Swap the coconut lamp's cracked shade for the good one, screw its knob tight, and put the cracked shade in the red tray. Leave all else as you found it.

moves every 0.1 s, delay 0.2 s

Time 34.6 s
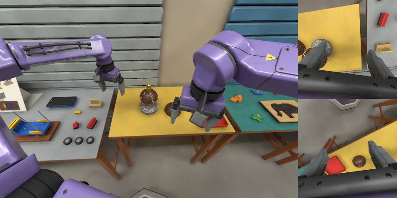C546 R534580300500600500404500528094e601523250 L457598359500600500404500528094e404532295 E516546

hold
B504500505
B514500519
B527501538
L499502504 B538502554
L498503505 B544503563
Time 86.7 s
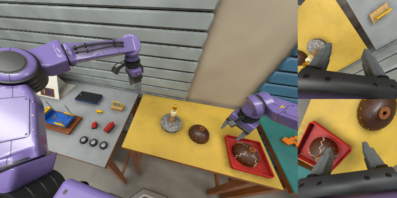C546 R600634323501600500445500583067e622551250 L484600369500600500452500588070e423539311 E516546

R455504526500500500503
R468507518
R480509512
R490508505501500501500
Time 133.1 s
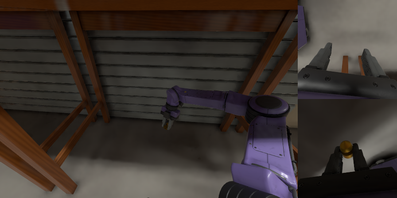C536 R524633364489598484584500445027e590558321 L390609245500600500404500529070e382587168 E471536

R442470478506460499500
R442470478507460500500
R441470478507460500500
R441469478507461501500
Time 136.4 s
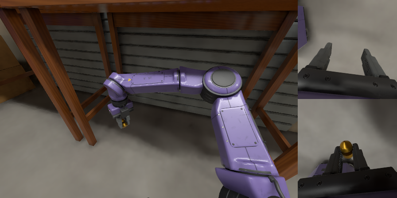C536 R472606346500600500580500559027e553541321 L390609245500600500404500529070e384587163 E471536

B428497542
B426497542
B425497542
B424497544
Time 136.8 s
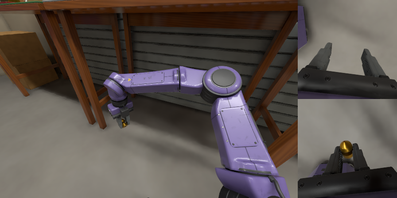C536 R472606346500600500580500560027e553540321 L390609245500600500404500529070e385587163 E471536

B423497545
B422497544
B422496545
B422496545
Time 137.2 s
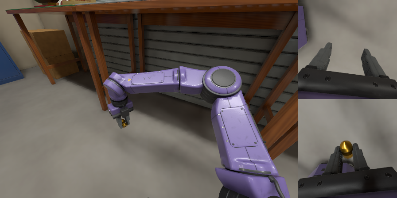C536 R472606346500600500580500559027e553540321 L390609245500600500404500529070e385587162 E471536

B422496544
R500500500 B423497542
B424497543
B425497542
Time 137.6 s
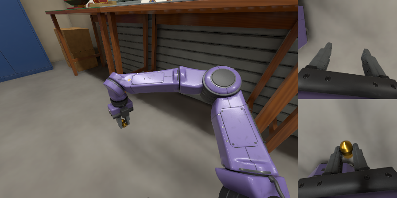C536 R472606346500600500580500559027e553541321 L390609245500600500404500529070e385587163 E471536

B427497542
B429497541
B431497540
R500499500 B433497538
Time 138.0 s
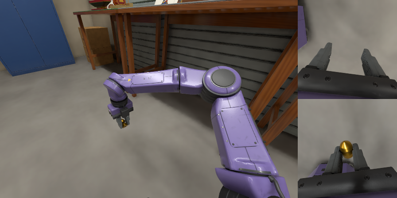C536 R472606346500600500580500560027e552541321 L390609245500600500404500529070e385587163 E471536

B436497536
B439498534
B442498531
B446498530
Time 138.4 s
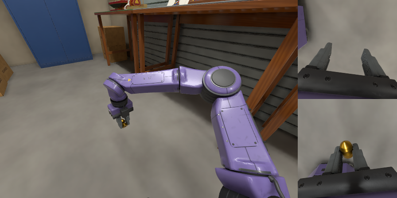C536 R472606346500600500580500560027e553541322 L390609245500600500404500529070e384587164 E471536

B450498530
B453498526
B457498523
B461499520
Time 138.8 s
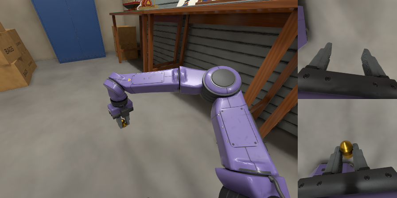C536 R472606346500600500580500560027e552541322 L390609245500600500404500529070e384587165 E471536

B466499517
R501500500 L500500501 B471499515
R501500500 L500500501 B475499513
B480499509
